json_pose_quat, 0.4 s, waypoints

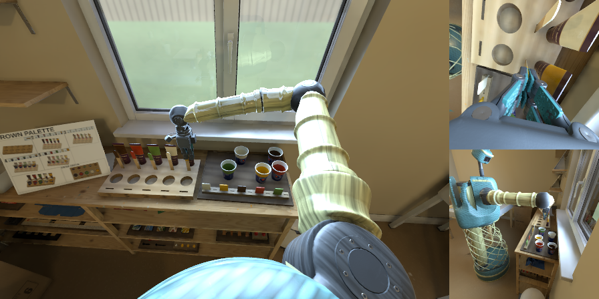R 717 -273 146, 0 -1 -100, 78 -63 0, 1. Base. Head -37 42. Camera 118 -51 742, 60 -44 -67, -60 -80 0
{"arm": {"position": [0.717, -0.273, 0.146], "rotation": [0.002, 0.903, 0.429, -0.003], "gripper": 0.001}, "base": [0.000, 0.000, 0.000], "head": [-0.639, 0.732]}

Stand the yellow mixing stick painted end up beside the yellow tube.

{"arm": {"position": [0.718, -0.273, 0.146], "gripper": 0.022}}
